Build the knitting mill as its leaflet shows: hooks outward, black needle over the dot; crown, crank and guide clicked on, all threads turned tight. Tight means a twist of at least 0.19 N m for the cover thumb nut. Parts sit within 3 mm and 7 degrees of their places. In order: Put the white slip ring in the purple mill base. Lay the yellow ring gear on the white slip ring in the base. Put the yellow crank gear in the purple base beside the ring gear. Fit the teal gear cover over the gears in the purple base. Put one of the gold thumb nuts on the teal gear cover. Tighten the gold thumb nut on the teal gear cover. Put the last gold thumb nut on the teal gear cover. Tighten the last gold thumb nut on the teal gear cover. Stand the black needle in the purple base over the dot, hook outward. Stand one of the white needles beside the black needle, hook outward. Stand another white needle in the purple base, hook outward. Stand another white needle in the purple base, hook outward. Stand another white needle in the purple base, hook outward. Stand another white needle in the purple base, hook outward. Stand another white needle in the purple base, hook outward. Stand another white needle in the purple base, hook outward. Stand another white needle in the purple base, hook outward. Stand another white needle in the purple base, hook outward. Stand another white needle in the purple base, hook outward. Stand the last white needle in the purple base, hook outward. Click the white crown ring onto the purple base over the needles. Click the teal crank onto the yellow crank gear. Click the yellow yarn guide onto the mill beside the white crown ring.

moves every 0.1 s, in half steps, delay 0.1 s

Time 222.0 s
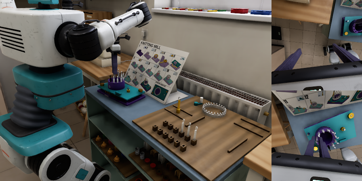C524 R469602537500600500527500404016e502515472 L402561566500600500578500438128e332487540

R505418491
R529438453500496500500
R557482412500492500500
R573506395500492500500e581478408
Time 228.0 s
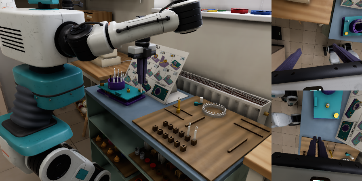C524 R504591477501600499574500568007e533510410 L402561566500600500578500438128e332487540

R431474600502418502500e471484614
R431474602502420502500e463488611
R431474602502420502500
R431482602502418502500
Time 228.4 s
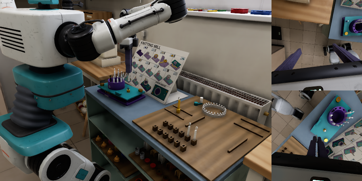C524 R489585499500600499519501598007e527506436 L402560566500600500578500438128e332487540

R429494602502418502500
R432508598502420500500
R437524591502426500500
R449550577502438500500
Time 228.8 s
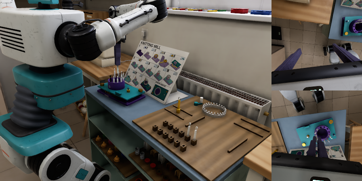C524 R473583521500600499458501591007e514510459 L402561566500600500578500438128e332487540

R463568559504454499500e455540550
R483548533504476499500
R498516510
hold
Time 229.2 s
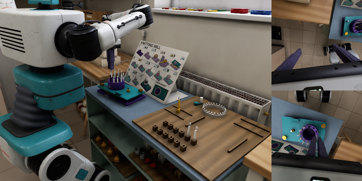C524 R464594534500600499429501570007e504517471 L402561566500600500578500438128e332487540

R502500500500500500500
R502500502
hold
hold
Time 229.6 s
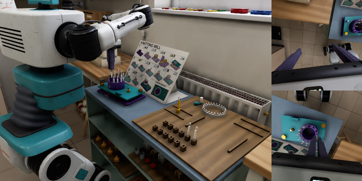C524 R464595534500600500428500570007e504517471 L402561566500600500578500438128e332487540

hold
R500502500
R500506500
R500508500
R500506500
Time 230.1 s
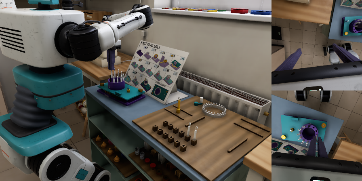C524 R464595534500600500428500570007e504518471 L402561566500600500578500438128e332487540

R500508500
R500508500
R500506500
hold
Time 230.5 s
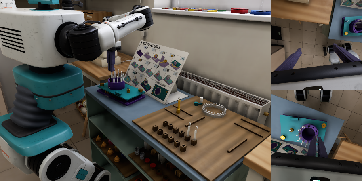C524 R464597534500600500428500570007e504519471 L402561566500600500578500438128e332487540

hold
hold
R500520500
R500536500
R500530500
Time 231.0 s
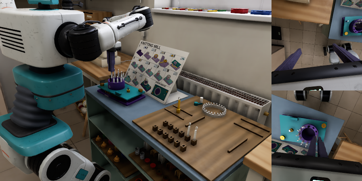C524 R464599534500600500429500570007e504520471 L402560566500600500578500438128e332487540

R500514500500500500510
R500504500500500500509
R500502500
hold
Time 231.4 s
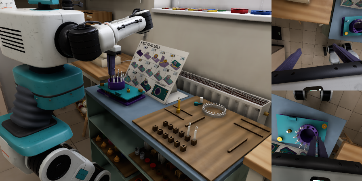C524 R464603534500600500428500570007e504522472 L402561566500600500578500438128e332487540

hold
hold
hold
hold
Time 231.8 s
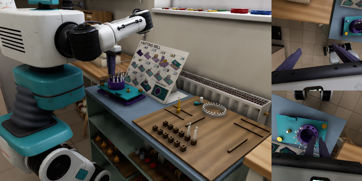C524 R464603534500600500428500570016e504522472 L402561566500600500578500438128e332487540

R500492500
R500454500
R505420493500506500500
R528438461500530500500
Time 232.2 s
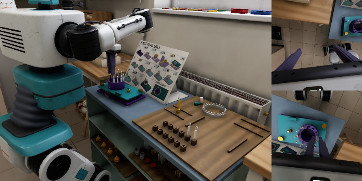C524 R464599534500600500428500570016e504520471 L402561566500600500578500438128e332487540

R555476425500558500500
R568500404500574500500e574476418
R571508400498578500500e571478408
R571512398498580502500e563484401
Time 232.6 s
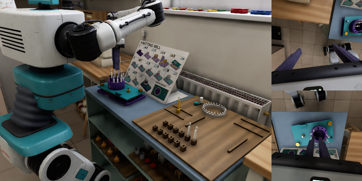C524 R474591520500600501459499591016e516512458 L402560566500600500578500438128e332487540

R571514398498580502500
R571512398498580500500
R573512397498580500500
R573514397498580500500
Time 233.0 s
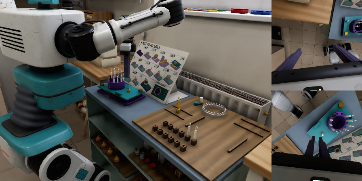C524 R490593498500600501519499598016e529510435 L402561566500600500578500438128e332487540

R571512400498578500500
R571512398496578501500e511520377
R573512397498580500500e498526373
R571512400498580500500e488536374
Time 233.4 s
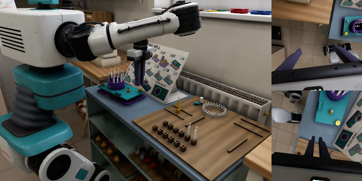C524 R506596475500600501572500570016e534514406 L402561566500600500578500438128e332487540

R573514399498578498500e477544378
R573514397498578498500
R571512398498580500500
R573512397498580500500
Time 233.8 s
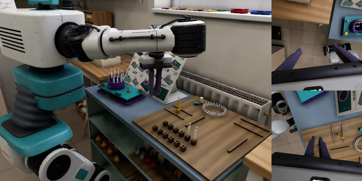C524 R521598453500600501599500516016e529525378 L402561566500600500578500438128e332488540

R575512397496578499500
R575512397496578499500
R573512397498580498500
R573514397498578500500e451538457
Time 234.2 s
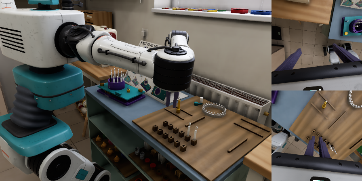C524 R537601431500600501590501457016e516538358 L402561566500600500578500438128e332488540

R568514406498572500500e461534472
R542508443498544498500e480518487
R513504480
R503500495496502499500
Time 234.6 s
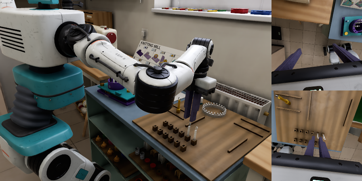C524 R550603413499600502559502419016e507545351 L402560566500600500578500438128e332487540

R502500498
hold
hold
hold
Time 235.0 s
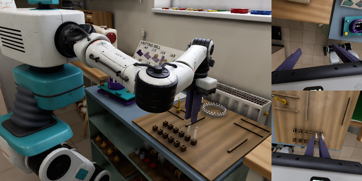C524 R550603412500600500558500419016e508544351 L402561566500600500578500438128e332487540

R500520502
R500542502
R502550500
R502544500
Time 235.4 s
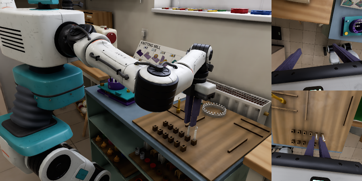C524 R550609412500600499558500419016e508544351 L402561566500600500578500438128e332487540

R500528500
R500514500
hold
hold
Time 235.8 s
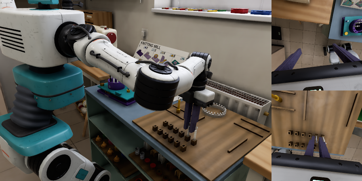C524 R550615412500600500558500419016e508543351 L402561566500600500578500438128e332487540

R500500500500500500484
hold
hold
hold
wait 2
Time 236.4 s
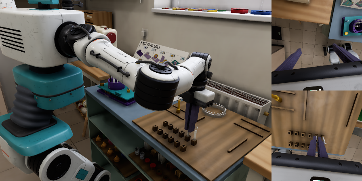C524 R550615412500600500558500419007e508543351 L402561566500600500578500438128e332487540

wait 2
R500466498e498508500
R495436505500494500500
R470444539500462500500
R441466576500428500500
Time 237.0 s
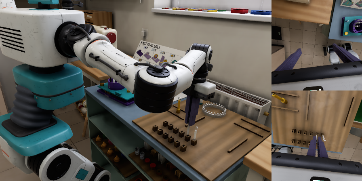C524 R549606414500600500563500422007e507544351 L402560566500600500578500438128e332487540

R430476594500414500500
R428476594500412500500
R427476592500412502500
R428476594501412504500
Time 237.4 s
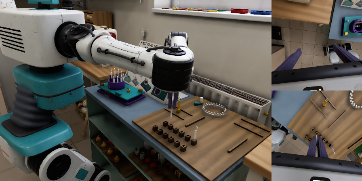C524 R534600434501600499597499477007e517536359 L402561566500600500578500438128e332487540

R428478594502412502500e550442585
R428478594502412502500
R430474594502412502500
R428476596500410502500
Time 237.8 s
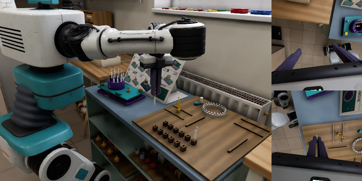C524 R518595454501600499590499543007e529523378 L402560566500600500578500438128e332487540

R428476596500410502500
R428476596503412504500e505454621
R428476594503412504500e494460618
R428476596502412502500e486470618
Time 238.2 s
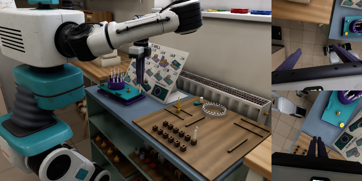C524 R502590475500600499543501590007e534512405 L402561566500600500578500438128e332487540

R428476596502412502500e476476617
R430476596502412502500
R430478594502412502500
R430480594502412500500
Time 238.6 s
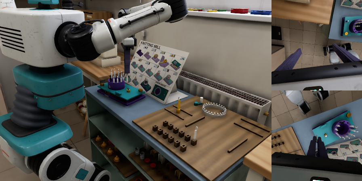C524 R487585496500600499476501597007e529506432 L402560566500600500578500438128e332487540

R430486594502412500500
R428494594502412502500
R430500594502412502500e433514591
R435504589502418500500
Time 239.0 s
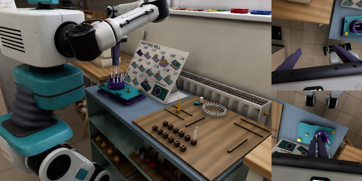C524 R471582517500600499420500560007e517508455 L402561566500600500578500438128e332487540

R453520564502442500500
R475540536502468500500
R492554515504486499500
R499556504
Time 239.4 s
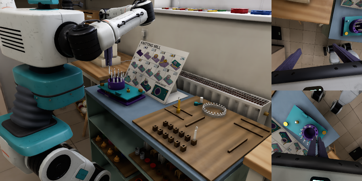C524 R462588529500600499403500525007e506513469 L402561566500600500578500438128e332487540

R502536500
hold
hold
hold
hold
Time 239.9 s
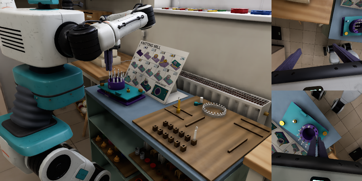C524 R462595529500600500403500525007e506517469 L402561566500600500578500438128e332487540

R500502500
R500504500
R500506500
R500506500
R500508500
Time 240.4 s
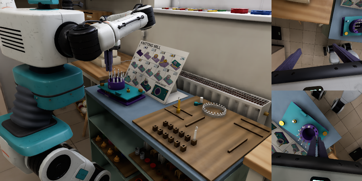C524 R462596529500600500403500525007e506517469 L402561566500600500578500438128e332487540

R500510500
hold
R500502500
hold
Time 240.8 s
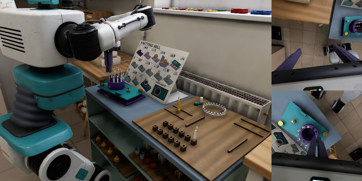C524 R462597529500600500403500525007e506518470 L402561566500600500578500438128e332487540

hold
R500514500
R500528500
R500534500
R500532500
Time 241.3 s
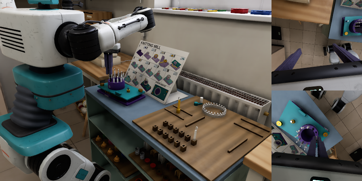C524 R462601529500600500403500525007e506520470 L402561566500600500578500438128e332487540

R500522500
R500512500500500500510
R500504500500500500509
hold
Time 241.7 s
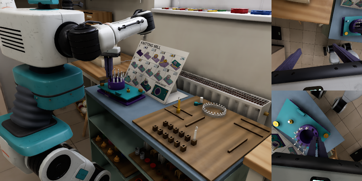C524 R462605529500600500403500525007e506523471 L402561566500600500578500438128e332487540

hold
R500500500
hold
hold
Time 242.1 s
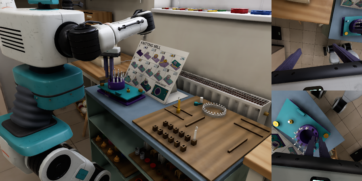C524 R462605529500600500403500525016e506523471 L402561566500600500578500438128e332487540

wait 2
R500454500
R505416495500506500500
R529430463500532500500e531452463
R554468429498562500500e557462436
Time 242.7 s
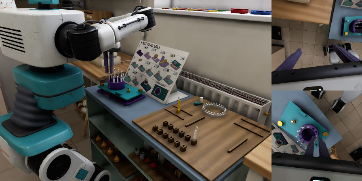C524 R462596529500600501404500527016e507518469 L402561566500600500578500438128e332487540

R571494410498580502500e572478416
R578508401498590500500e572484404
R579510397498594500500e564486395
R579512395498594500500
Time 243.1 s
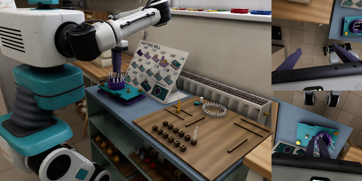C524 R476593510500600501433500574016e521512451 L402561566500600500578500438128e332487540

R579512395498594500500
R579512397498594500500
R579512397498592500500
R581512394498592500500e515516366
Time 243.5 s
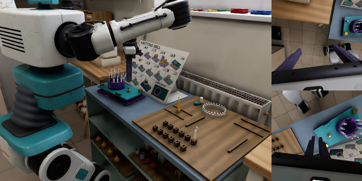C524 R493595488500600501498499600016e532512425 L402561566500600500578500438128e332487540

R581512394498594500500
R579510395498594500500
R579512397496592499500
R579512397496592499500
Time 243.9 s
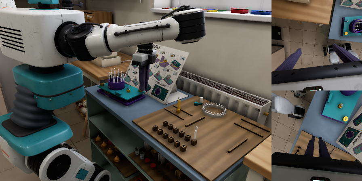C524 R511597465499600501564499577016e533518393 L402561566500600500578500438128e332487540

R579512397498594500500
R579512395498594500500
R581512394498594498500
R581512394498594498500e438558427
